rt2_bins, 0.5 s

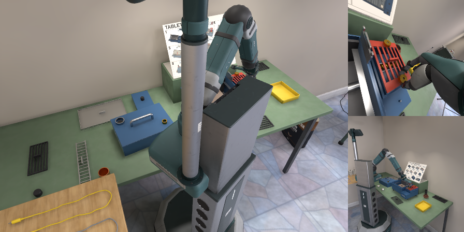R 134 -575 158, -2 -1 -100, 13 -99 1, 3, tips 3 33 124, 27 57 126, 7 45 70. Base. Camera -328 499 960, 52 -51 -69, -72 -69 -3

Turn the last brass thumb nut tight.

0 128 128 128 128 128 128 255 130 129 126 126 128 128 128 128 128 128 128 128
